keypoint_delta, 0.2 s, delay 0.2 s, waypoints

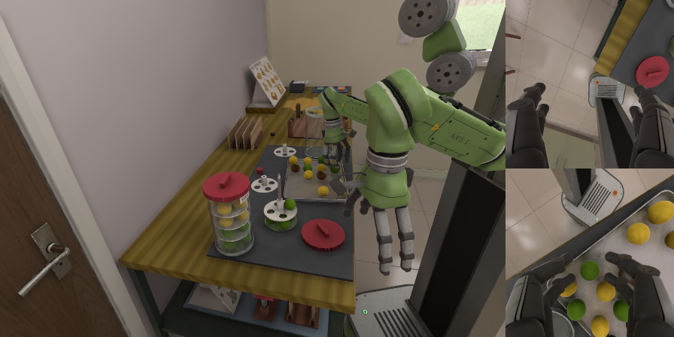R 298 566 993, 15 98 -16, -72 0 -69, 46, tips 18 -31 146, 18 31 147, -18 31 147, -18 -32 147. L 195 387 397, 0 100 0, -13 0 99, 126, tips 18 74 147, 18 -74 147, -18 -74 147, -18 74 147. Base. Camera 632, -4 50 87, 100 8 0

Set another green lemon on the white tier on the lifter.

R502521498502501504496500498t500500501i500500500m500501500r500501500 L500499500 B500500500
